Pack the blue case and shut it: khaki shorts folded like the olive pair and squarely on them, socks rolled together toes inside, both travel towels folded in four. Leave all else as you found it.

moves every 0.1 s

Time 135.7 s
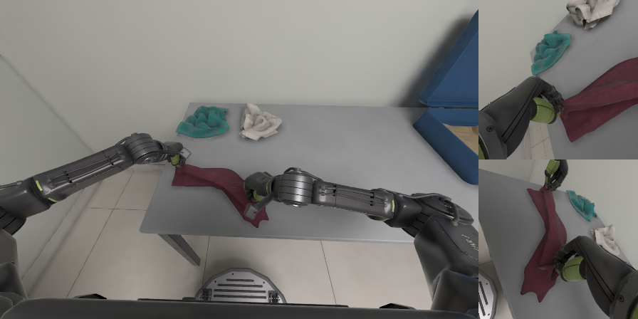C550 R509633321500600499445501583000t515551620i522558625m504557625r487553622l472555610e599592290 L441631356500600501491501400000t516455621i522442625m504445624r487447622l473445610e380579282 E501550

R499512487500499500500 L499512488
R500510488 L499511488500501500500
R500508490500499500500 L500508490
R500505494500499500500 L501504494500501500500
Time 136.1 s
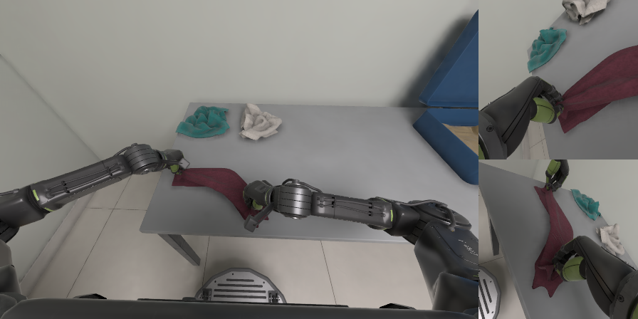C550 R509637317500600499443501582000t515551620i522558625m504557625r487553622l472555610e599595287 L440636352500600501490501400000t516455621i522442625m504445624r487447622l473445610e378580278 E501550

hold
L500499499
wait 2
R501499499
L500499499
R501501499 L500501499
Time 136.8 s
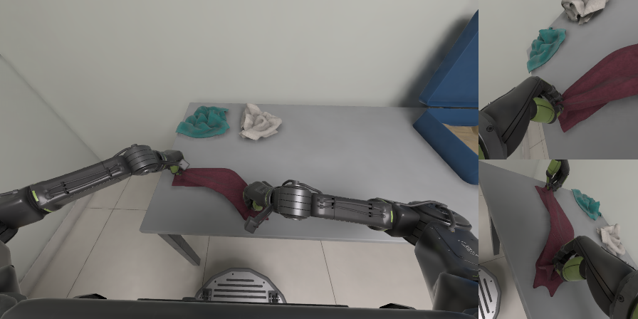C550 R509638317500600499443501582000t515551620i522558625m504557625r487553622l472555610e599596287 L440636351500600501490501401000t516455621i522442625m504445624r487447622l473445610e378580278 E501550

R501503499 L500503499
R501504499 L500503499
R500503500t502511495i498488495m500494497 L500502499t502483492i498513495
R500502500t502508497i498490496m500495498 L500501499t502485493
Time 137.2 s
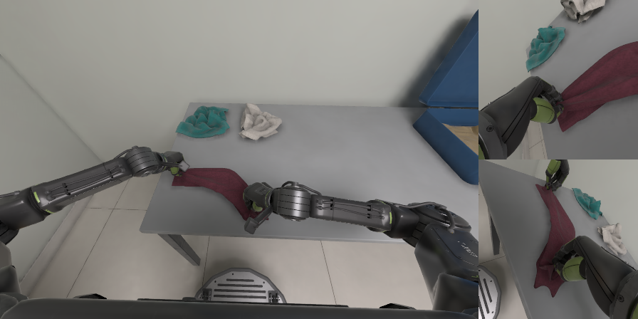C550 R509640317500600499443501582000t515551620i522558625m504557625r487552622l472555610e599596286 L440637351500600500490500401000t515455621i521442625m504445624r487447622l473445610e378581278 E501550

Rt501506498i498491497m500496498r500501500 Lt502487494i499511496m500503499
Rt501498501i499494498m500498499r500503500l500502500 Lt501496499i500507498m500501500r500498500l500498500
Rt500487503i500501500m500502500r500507500l500506500 L501499500t500508502i500499500m500496501r500493500l500494500
Rt500485504i500504501m500504501r500507500 Lt499512503i499497500m500495501r500492500
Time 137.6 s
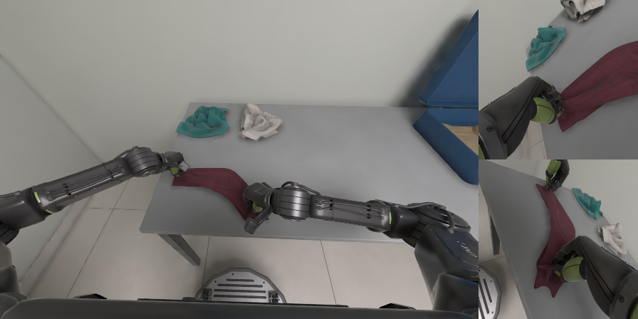C550 R509640317500600499443501582000t515543623i521557625m504557625r487557621l472559610e599596286 L440638351500600500490500401001t515458623i521442625m504442625r487443622l473441610e378581278 E501550

R501499499t500487503l500506500 Lt500513503m500495501l500494500
Lt500507501
Ri500501500 Lt500502500m500499500
hold
Rt500498500i500503500m500502500r500502500l500502500 Lt500502500i500497500m500498500r500497500l500497500
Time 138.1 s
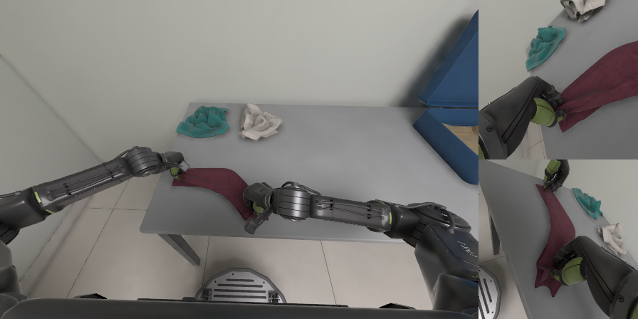C550 R509640317500600499443501582012t515533625i521560625m504560625r487561622l472563610e599596286 L440638351500600500490501401013t515467624i521439625m504439625r487439622l473437610e378581278 E501550

hold
hold
hold
Rt500497500i500502500m500503500r500503500l500503500 Lt500503500i500497500m500497500r500497500l500497500
hold
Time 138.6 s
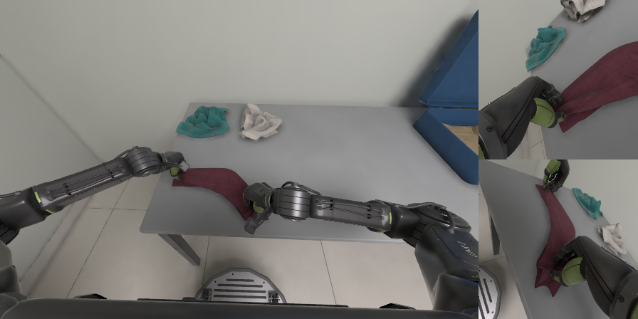C550 R509640317500600499443501582017t515531625i521563626m504563625r487563622l472566610e599596286 L440638351500600501490501401019t515470624i521436625m504436625r487435622l473433610e378581278 E501550

Ri500502500
hold
Rt501497500i500503500m500502500r500502500l500502500 Lt500503500i500498500m500497500r500498500l500498500
hold
Lr500498500
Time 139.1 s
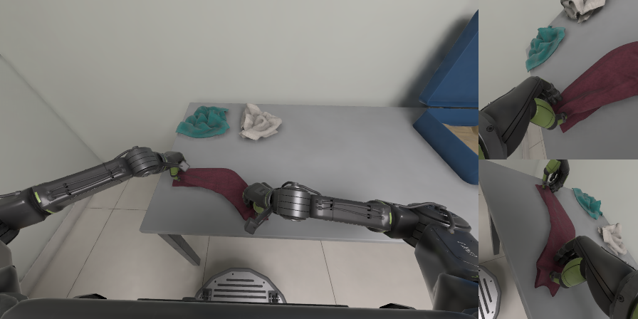C550 R509640317500600499443501582024t515527625i521566626m504566625r487567622l472569610e599596286 L440638351500600500490501401026t515474624i521432625m504432625r487432622l473430610e378581278 E501550

hold
Rt500498500i500502500m500503500r500503500l500503500 Lt500503500i500497500m500497500r500497500l500497500
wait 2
Ri500501500
Rt500497500i500503500m500502500r500502500l500502500 Lt500503500i500497500m500497500r500497500l500497500
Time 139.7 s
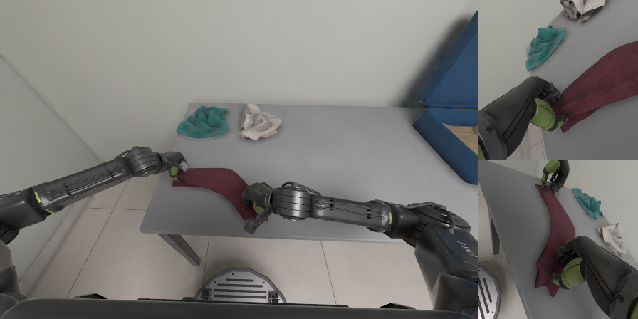C550 R509640317500600499443501582030t515525625i521569626m504569625r487570622l472572610e599596286 L440638351500600500490501401033t515477624i521429625m504428625r487428622l473427610e378581278 E501550

hold
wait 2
Rt500497500i500502500m500503500r500503500l500503500 Lt500503500i500497500m500498500r500497500l500497500
hold
Ri500502500 Lm500498500
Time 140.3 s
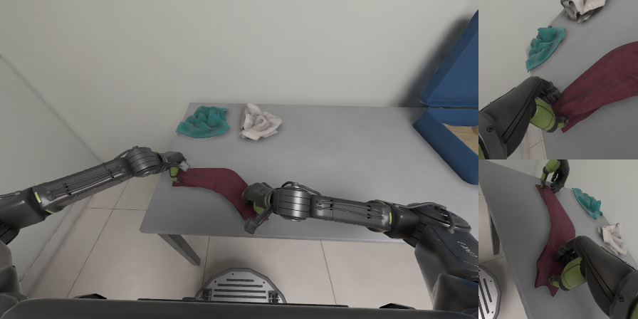C550 R509640317500600499443501582038t515520625i521573626m504573625r487574622l472576610e599596286 L440638351500600500490501401042t514481624i521424625m504424625r487423622l473422610e378581278 E501550

hold
Rt500498500i500503500m500503500r500502500l500502500 Lt501504500i500497500m500497500r500497500l500497500
hold
Li500498500r500498500
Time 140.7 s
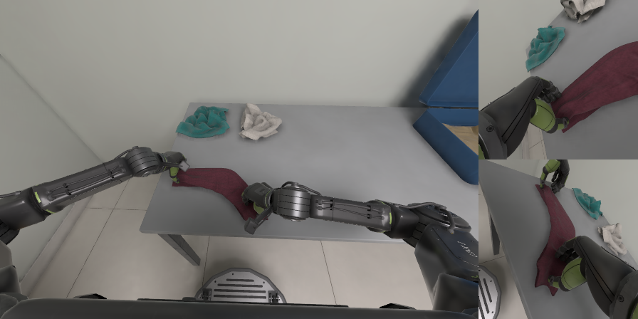C550 R509640317500600499443501582042t515519625i521576626m504576625r487576622l472578610e599596286 L440638351500600500490501401048t515485624i521421625m504422625r487421622l472419610e378581278 E501550

Lt500501500
Rt500498500i500501500m500501500r500502500l500502500 Lt500501500i500499500m500498500r500499500l500498500
hold
Li500499500m500499500
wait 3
R501490499 L500492499
R503479498e503489507 L500484499e497491502
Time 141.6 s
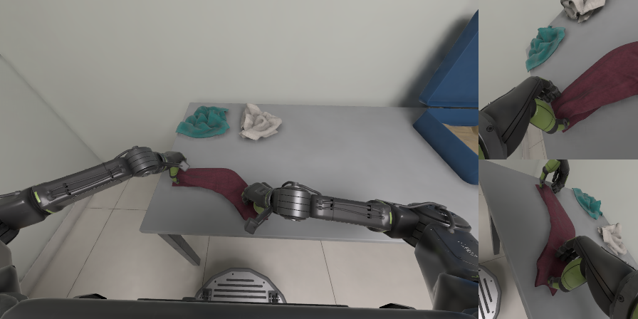C550 R509638317500600499443501582045t515517625i521577626m504577625r487578622l472580610e599596286 L440637351500600500490500401051t515486624i521420625m504420625r487420622l472417610e378581278 E501550

R507468499501498500500e507481508 L498474499
R512462499500497500500e513477506 L495467499
R520462499500495500500 L492465497
R529466500500494500500 L487466495
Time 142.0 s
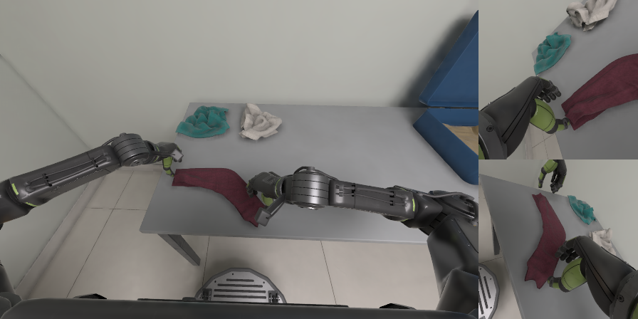C550 R514623317500600500440500580045t515516625i521577626m504577625r487578622l472580610e605586288 L438624351500600501490501401051t515486624i521420625m504420625r487420622l472417610e376574277 E501550

R535472500500494500500 L484471493
R539477501500495500500 L482474492
R541483501500495500500 L480477491
R541487502500495500500 L480480492
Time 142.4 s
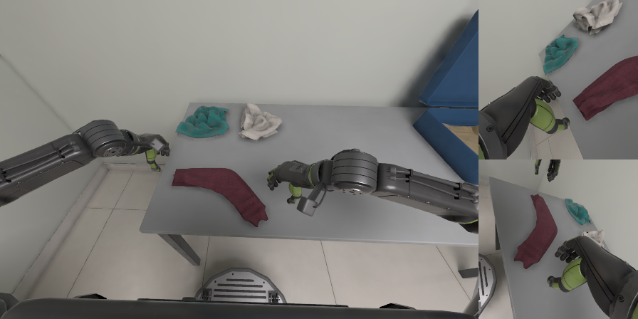C550 R528614317500600500434500575045t515516625i521577626m504577625r487578622l472580610e619574276 L431614348500600501490501401051t515486624i521420625m504420625r487420622l472417610e371567271 E501550

R534491502500497500500 L484486493
R525495502500498500500 L488490495
R513498500 L494495497
hold
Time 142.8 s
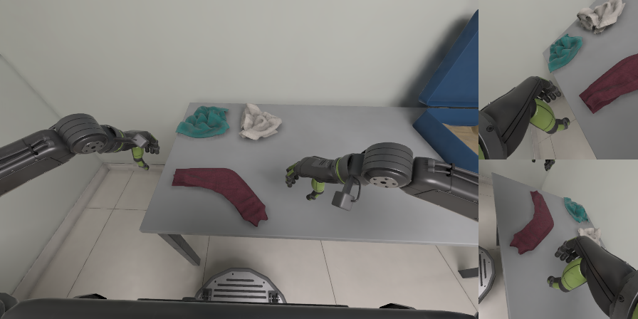C550 R541611319500600500431500572046t515516625i521577626m504577625r487578622l472580610e625567266 L424609346500600501490501401051t515486624i521420625m504420625r487420622l472417610e368564266 E501550

R500500500500500500500 L500499499
hold
R499500499
R495501496501501501500
